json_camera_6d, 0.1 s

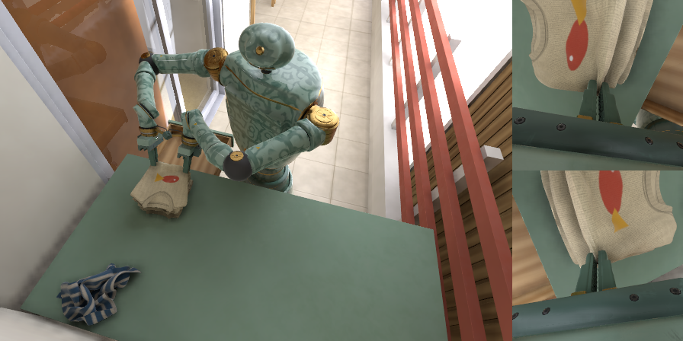R -410 -34 1090, -4 88 48, -17 47 -87, 5. L -278 -6 1083, -24 83 50, 18 -47 86, 6. Base. Camera 1811, 5 -57 -82
{"right": {"position": [-0.410, -0.034, 1.090], "rotation": [0.985, 0.118, -0.128, -0.169, 0.467, -0.868], "gripper": 0.005}, "left": {"position": [-0.278, -0.006, 1.083], "rotation": [-0.954, -0.298, 0.033, 0.177, -0.471, 0.864], "gripper": 0.006}, "base": [0.000, 0.000, 0.000]}

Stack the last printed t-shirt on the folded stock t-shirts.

{"right": {"position": [-0.409, -0.033, 1.100], "rotation": [0.985, 0.115, -0.130, -0.169, 0.455, -0.874], "gripper": 0.003}, "left": {"position": [-0.277, -0.005, 1.092], "rotation": [-0.954, -0.296, 0.036, 0.176, -0.461, 0.870], "gripper": 0.004}, "base": [0.000, 0.000, 0.000]}
